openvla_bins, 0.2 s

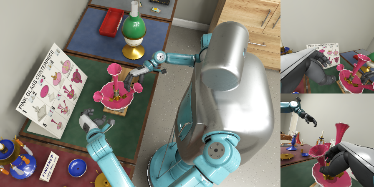R -45 -22 1344, -32 91 25, -85 -15 -51, 24, tips 15 26 125, 24 65 126, 6 65 126. L -178 89 1071, 27 -25 93, 92 34 -18, 40, tips 15 -19 125, 24 -74 126, 6 -75 125. Base. Camera 1308, 4 -53 -85

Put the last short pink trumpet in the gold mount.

133 105 134 121 140 133 99 128 127 128 128 130 128 128 130 128 128 128 128 128 128 128 107 128 128 128 128 128 128 128 128 128 128 128 128
